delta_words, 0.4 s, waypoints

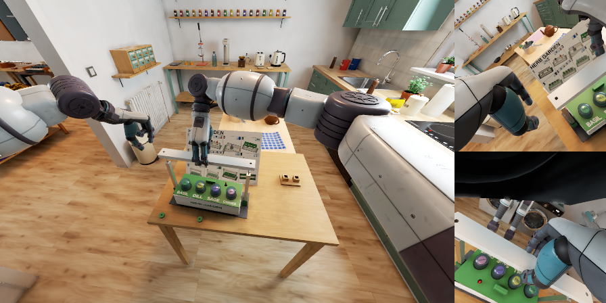R -87 405 445, 1 100 0, -19 0 -98, 38, tips 20 29 153, 33 87 155, 9 87 154. L -329 368 486, 0 100 0, -32 0 -95, 15, tips 22 -34 153, 23 -83 155, 8 -55 93. Base. Camera 713, 0 65 76, 100 0 0

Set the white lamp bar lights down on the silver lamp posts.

R left 2 down 10 away 1 tipaway 0 close 15t503530491i498485497m499487496 L down 1t500500500i501500500m500500500 B500500500
